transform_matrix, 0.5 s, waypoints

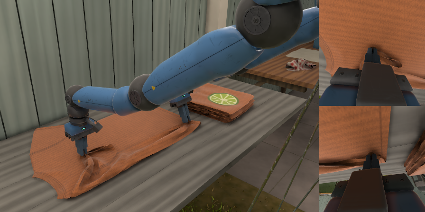R 572 -186 28, -40 0 -91, 1 -100 0, 5. L 682 283 32, 5 0 -100, 0 -100 0, 3. Base. Camera -168 752 652, 63 -65 -42, -72 -70 0
right matrix: 0.914 0.006 -0.405 0.572 0.005 -1.000 -0.004 -0.186 -0.405 0.001 -0.914 0.028; gripper: 0.005
left matrix: 0.999 0.003 0.048 0.682 0.003 -1.000 0.004 0.283 0.048 -0.004 -0.999 0.032; gripper: 0.003
base: 0.000 0.000 0.000

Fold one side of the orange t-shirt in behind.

right matrix: 0.914 0.006 -0.405 0.581 0.005 -1.000 -0.004 -0.198 -0.405 0.002 -0.914 0.033; gripper: 0.045
left matrix: 0.999 0.004 0.050 0.683 0.004 -1.000 0.004 0.282 0.050 -0.004 -0.999 0.037; gripper: 0.044
